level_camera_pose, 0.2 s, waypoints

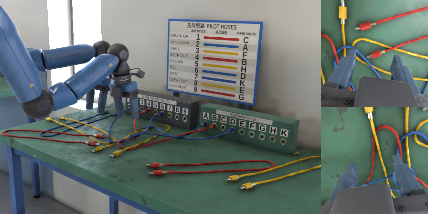R -111 355 1261, 15 99 5, -81 9 59, 60. L -246 355 1345, -11 99 -13, -75 0 66, 60. Base. Camera 495, 1 25 97, 100 -2 0
R472589565515599505419509559060 L438589586489599487425500566060 B500500500

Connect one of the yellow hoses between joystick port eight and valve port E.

R472589565515599505419509558060 L439589586
